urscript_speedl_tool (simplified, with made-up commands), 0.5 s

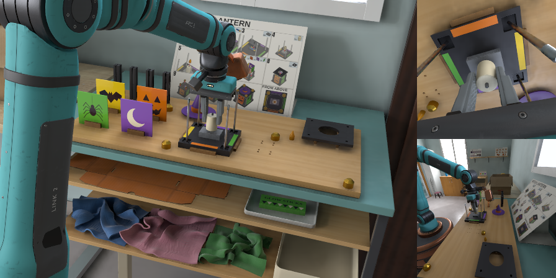R 44 520 1188, 4 99 10, -94 0 33, 28. Camera 607, 3 44 90, 100 -7 0

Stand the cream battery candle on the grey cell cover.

speedl(in_tool([0.001, 0.000, 0.005, 0.00, 0.00, 0.00]), a=5)
rq_move(254)
